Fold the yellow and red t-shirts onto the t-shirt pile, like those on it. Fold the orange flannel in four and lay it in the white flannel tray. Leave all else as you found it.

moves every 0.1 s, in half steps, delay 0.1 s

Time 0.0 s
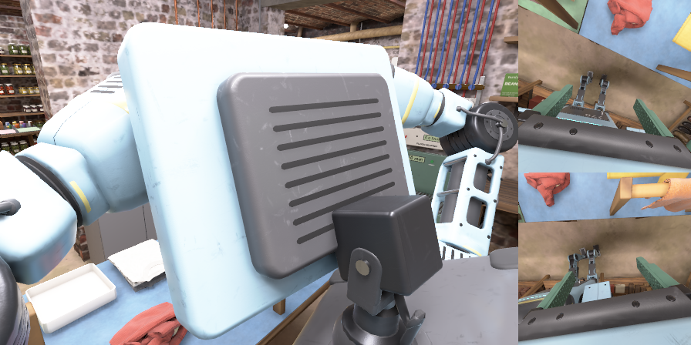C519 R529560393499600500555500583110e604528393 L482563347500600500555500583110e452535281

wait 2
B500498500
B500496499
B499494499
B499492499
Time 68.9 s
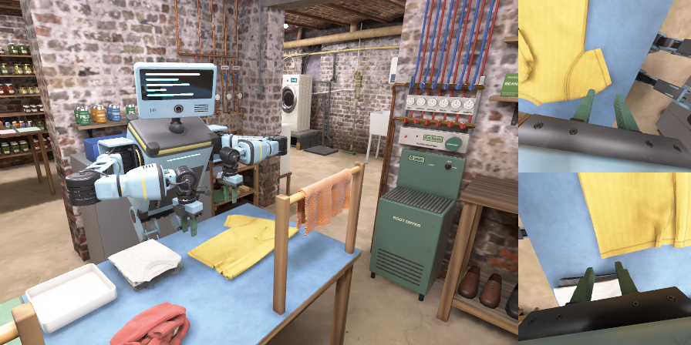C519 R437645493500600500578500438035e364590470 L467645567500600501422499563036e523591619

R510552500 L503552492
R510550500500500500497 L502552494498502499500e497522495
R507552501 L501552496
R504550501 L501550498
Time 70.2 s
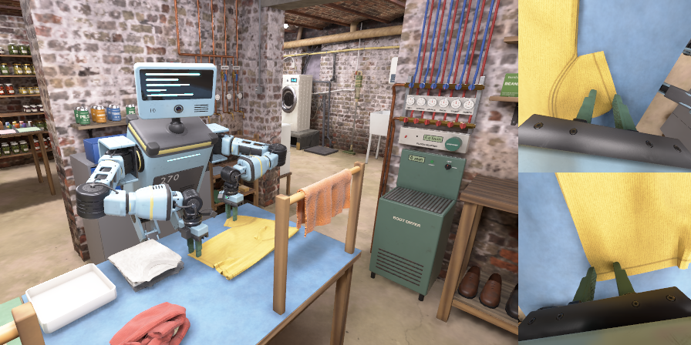C519 R439665493500600500578500437032e366599471 L467664565500600500423500564030e522601618

hold
hold
hold
R499502502502500501496 L500504500500500500495
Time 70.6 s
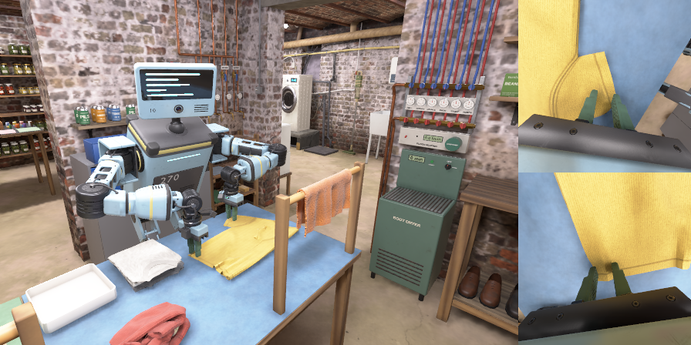C519 R439665493500600500578500437026e366599471 L467664565500600500423500564027e522601618

hold
R500504500
hold
R500504500500500500495 L501504498500500500495
hold
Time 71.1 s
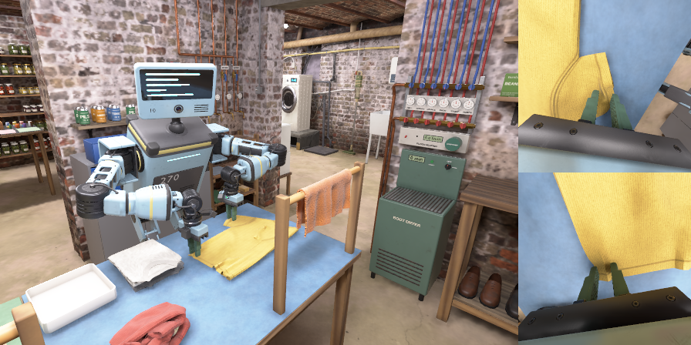C519 R439665493500600500578500437018e366599471 L467664565500600501423500564018e522601618

hold
hold
R498504499502500501495 L501504498500500500495
hold
hold
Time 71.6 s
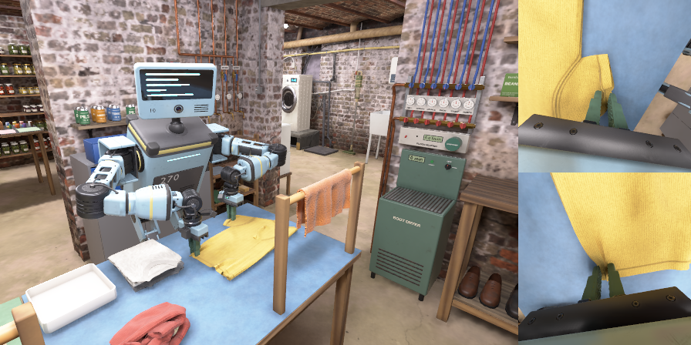C519 R439665493500600500578500437013e366599471 L467664565500600501423499564013e522601618

hold
R498504499500502500496 L502504501498500499496
hold
hold
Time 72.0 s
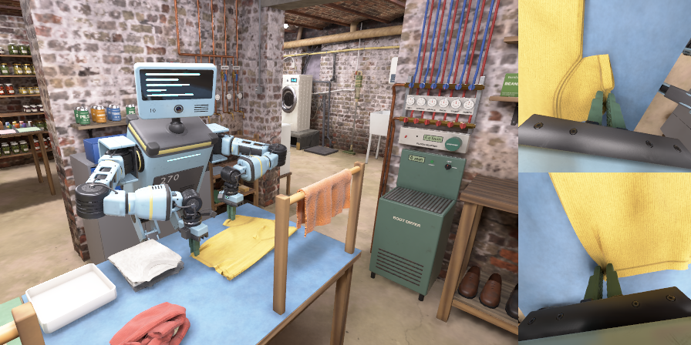C519 R439665493501600500577500437008e366599471 L467664565500600500423500564009e522601618

hold
R499504502500500503497 L501504498502500501497
hold
R498504499500500500503 L500504500500500500504
hold
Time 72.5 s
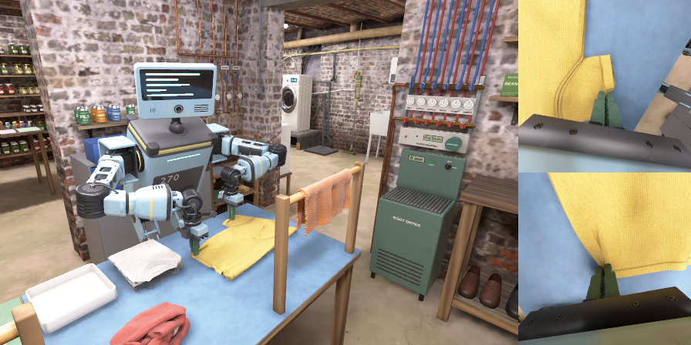C519 R439665493500600500577500437004e366599471 L467664565499600501423499564003e522601618

R500504500502500501495 L502504501500500500495
hold
hold
hold
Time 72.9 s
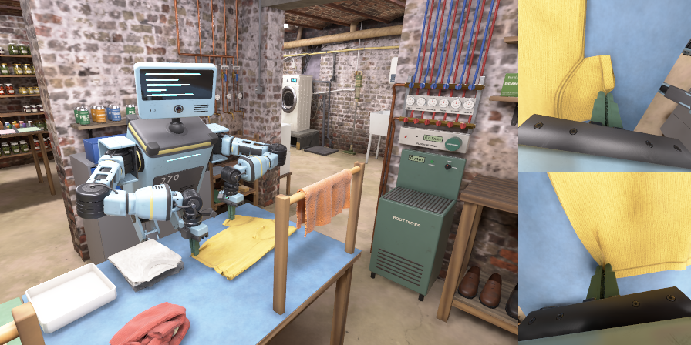C519 R439665493500600501577500437003e366599471 L467664565500600500423500564002e522601619

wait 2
R498498499 L501490498
R500492500503500502500 L502474497503500502500
R502486497503500505500e507486501 L508458493505500504500
R505480497503500505500 L513446490506500505500
